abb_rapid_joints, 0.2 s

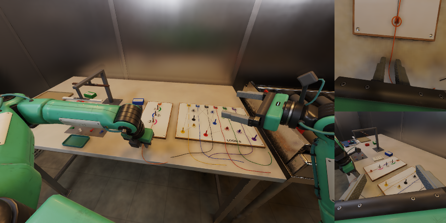R joints 44 25 -17 128 -107 72 -10, 528 -62 244, 41 89 -22, 91 -38 16, 110. L joints 90 62 -92 139 -108 87 83, 437 245 18, 28 3 -96, 9 -100 0, 20. Torso joints 519. Camera 136 29 473, 75 26 -61, 33 -94 0
T_ROB_R: MoveAbsJ [43.8,25.3,-16.5,128.0,-106.7,71.5,-10.1], vmax, fine, tool0;
T_ROB_R: g_MoveTo 110.0;
T_ROB_L: MoveAbsJ [90.0,62.3,-92.0,139.5,-107.9,86.7,83.1], vmax, fine, tool0;
T_ROB_L: g_MoveTo 20.0;
Set_torso [518.7];

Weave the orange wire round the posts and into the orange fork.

T_ROB_L: MoveAbsJ [91.0,62.6,-91.0,139.7,-106.1,87.5,82.8], vmax, fine, tool0;
T_ROB_L: g_MoveTo 38.0;
